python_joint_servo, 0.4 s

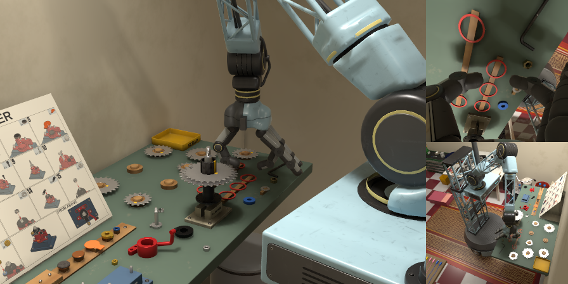R joints -2 43 -37 116 42 36 90, 565 -275 40, -3 -1 -100, -90 -44 3, 42, tips 0 -34 158, 30 118 163, 0 31 160, -30 124 157. Torso joints 511. Camera -206 791 618, 60 -72 -36, -77 -64 0
arm.servo_j([-0.030, 0.757, -0.649, 2.029, 0.733, 0.624, 1.574])
arm.gripper.move(0.042)
arm.move_thumb(0.000, -0.034, 0.158)
arm.move_index(0.030, 0.118, 0.163)
arm.move_middle(0.000, 0.031, 0.160)
arm.move_ring(-0.030, 0.124, 0.157)
torso.move(0.511)

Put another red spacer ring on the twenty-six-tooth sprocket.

arm.servo_j([-0.014, 0.776, -0.628, 2.026, 0.750, 0.605, 1.560])
arm.move_thumb(0.000, -0.033, 0.158)
arm.move_index(0.030, 0.126, 0.156)
